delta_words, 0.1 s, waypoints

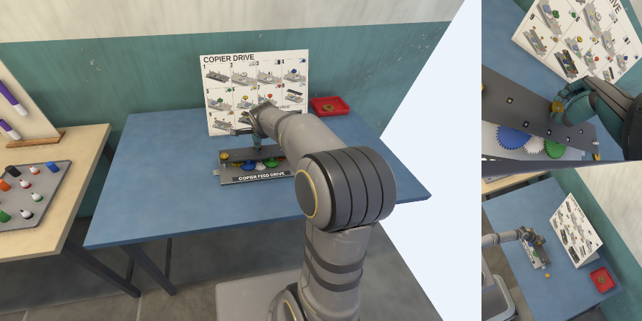R 56 498 543, -1 100 -1, 12 1 99, 19, tips 12 23 104, 21 54 105, 5 56 105. Base. Head -9 47. Camera 573, 0 73 69, 100 0 0

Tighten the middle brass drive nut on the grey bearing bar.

R right 0 cw 34 close 15t503517495i498491497m500491497 B499500500 E499499
